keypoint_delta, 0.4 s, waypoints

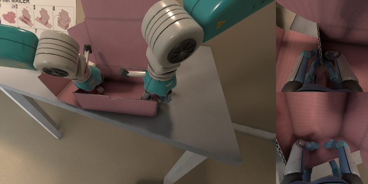R 58 251 258, 5 92 38, 77 -28 57, 17, tips 0 -17 117, 16 0 118, 0 13 117, -13 0 117. L -155 278 330, 0 83 56, 71 -39 58, 9, tips 0 11 123, 14 0 123, 0 -11 122, -11 0 123. Base. Head 2 44. Camera 1097, 0 69 72, 100 0 0

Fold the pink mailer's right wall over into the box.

R502502500511496508487504491t500506497i481500488m500485490r513500492 L500502498510493510490504494t500506500i504500500m500493501r490500499 B500500500
